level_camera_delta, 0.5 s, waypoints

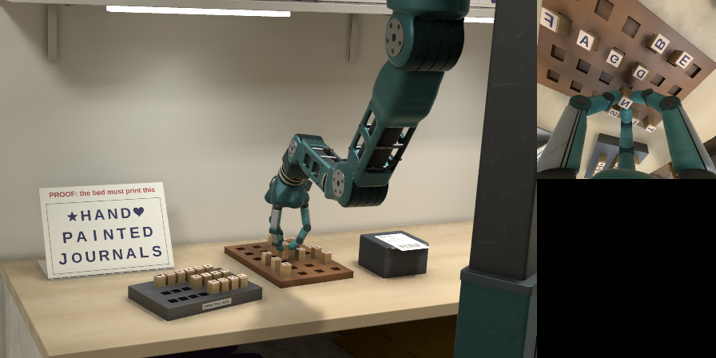R 65 588 1954, 0 100 1, 49 1 -87, 17, tips 0 -17 152, 15 8 152, -15 8 152. Base. Camera 649, 1 22 98, 100 -5 0

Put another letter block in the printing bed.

R466466446504459499485t500504498i493496496m507496496 B500500500
